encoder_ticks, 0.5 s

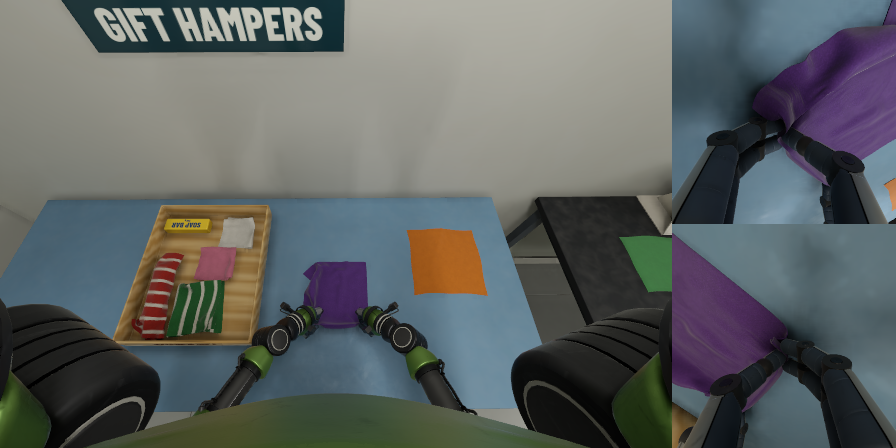R joints -19 -34 98 61 -24 111, 274 -90 30, 14 22 -96, -73 -63 -25, 0, tips 0 -7 146, 12 5 148, -12 4 147. L joints -27 -32 98 50 -18 127, 274 69 30, 13 -22 -97, 75 -62 24, 0, tips 0 6 142, 12 -7 144, -12 -8 144. Torso joints 801. Base. Head 0 60. Camera 97 0 990, 50 0 -87, 0 -100 0
1836,1666,3162,2738,1773,3310,0,0,-7,146,12,5,148,-12,4,147,1739,1680,3158,2618,1838,3496,0,0,6,142,12,-7,144,-12,-8,144,801,0,0,2048,2047,2734

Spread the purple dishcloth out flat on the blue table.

1826,1676,3164,2659,1750,3369,0,0,-10,144,12,9,146,-12,9,145,1739,1680,3158,2618,1838,3496,0,0,1,140,12,-2,142,-12,-3,142,801,0,0,2048,2047,2733
